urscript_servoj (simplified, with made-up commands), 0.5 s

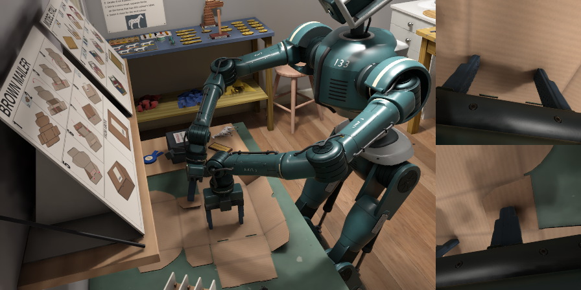R joints 81 18 -104 70 77 -52 73, 591 -50 22, 31 19 -93, -21 -94 -26, 0. L joints 77 21 -96 71 81 -77 -51, 533 105 15, 0 1 -100, -97 22 0, 82. Torso joints 370. Base. Camera 850 1035 884, -28 -81 -52, -93 37 -9
right: servoj([1.4063, 0.3156, -1.8081, 1.2290, 1.3463, -0.9150, 1.2787])
right: rq_move(255)
left: servoj([1.3399, 0.3583, -1.6701, 1.2356, 1.4125, -1.3399, -0.8889])
left: rq_move(65)
set_torso([0.370])
set_base([0.000, 0.000, 0.0000])

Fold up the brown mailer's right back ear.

right: servoj([1.5048, 0.3623, -1.7810, 1.3289, 1.3963, -0.9997, 1.2984])
right: rq_move(254)
left: servoj([1.3439, 0.3760, -1.6756, 1.2735, 1.4057, -1.3400, -0.8736])
set_base([0.000, 0.000, -0.0001])
